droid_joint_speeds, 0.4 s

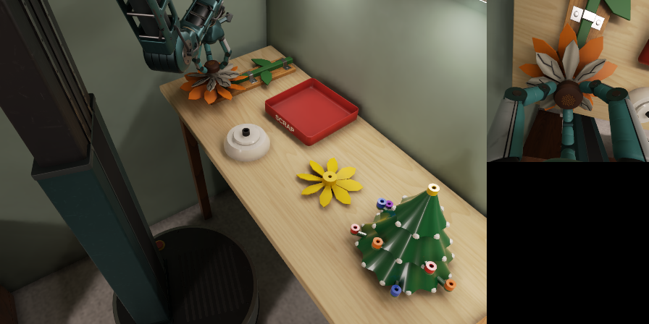R joints -62 11 83 23 -61 142, 245 389 119, 0 0 -100, 7 -100 0, 46, tips 0 -30 152, 26 15 152, -29 17 152. Torso joints 840. Base. Camera 138 -679 805, 11 67 -73, 97 -23 -6

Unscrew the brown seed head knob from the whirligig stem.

[0.17, 0.30, -0.43, 0.64, -0.87, -1.68, 0.81, 0.000, 0.019, -0.007, -0.024, -0.015, -0.012, 0.022, -0.016, -0.010, 0.000, 0.000, 0.000, 0.000]
